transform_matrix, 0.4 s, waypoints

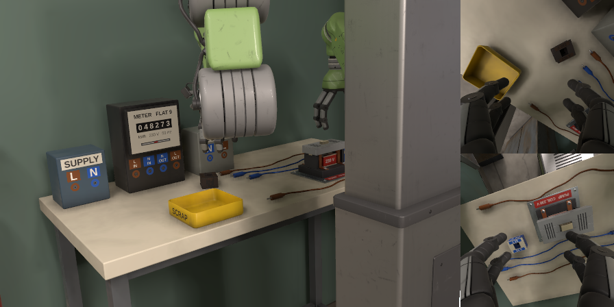R 409 -389 985, 0 0 -100, 27 96 0, 96, tips 18 -57 147, 18 55 147, -18 55 147, -18 -55 147. L 440 -4 988, 0 0 -100, 60 -80 0, 96, tips 18 57 147, 18 -54 147, -18 -54 147, -18 54 147. Base. Camera -495 592 1218, 81 -54 -23, -57 -82 -6
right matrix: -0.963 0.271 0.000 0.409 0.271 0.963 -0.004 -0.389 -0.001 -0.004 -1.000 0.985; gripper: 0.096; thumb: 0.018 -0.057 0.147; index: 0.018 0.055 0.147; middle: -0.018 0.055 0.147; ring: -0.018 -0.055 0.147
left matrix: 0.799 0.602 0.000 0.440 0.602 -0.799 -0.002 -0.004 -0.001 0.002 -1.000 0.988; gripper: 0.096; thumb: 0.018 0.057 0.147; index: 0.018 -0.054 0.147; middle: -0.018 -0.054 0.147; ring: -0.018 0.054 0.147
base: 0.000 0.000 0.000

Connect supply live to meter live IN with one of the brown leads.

right matrix: -0.842 0.540 0.003 0.405 0.540 0.842 0.000 -0.400 -0.003 0.002 -1.000 0.980; gripper: 0.068; thumb: 0.018 -0.046 0.147; index: 0.018 0.035 0.135; middle: -0.018 0.035 0.135; ring: -0.018 -0.035 0.135
left matrix: 0.230 0.973 0.000 0.423 0.973 -0.230 0.000 -0.003 0.000 0.000 -1.000 0.983; gripper: 0.068; thumb: 0.018 0.046 0.146; index: 0.018 -0.036 0.136; middle: -0.018 -0.036 0.136; ring: -0.018 0.036 0.136
